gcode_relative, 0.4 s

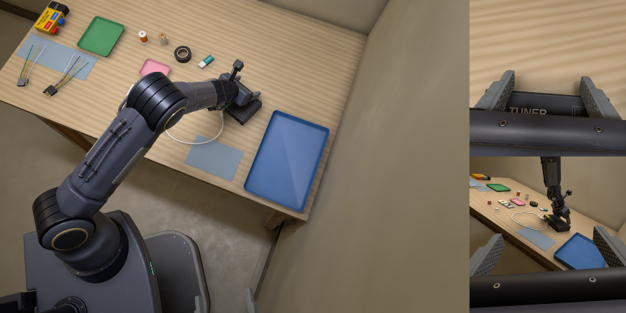R 357 -47 1036, 11 99 -7, 92 -8 39, 110. L 588 559 821, 60 38 -71, 54 -84 0, 80. Camera 397 18 1792, 8 30 -95, 97 -26 0

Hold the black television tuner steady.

T1 G91 G1 X0.0 Y-0.1 Z0.0
T2 G91 G1 X-25.9 Y-20.9 Z0.6 A0.2 B-0.2 C0.1 S79.9
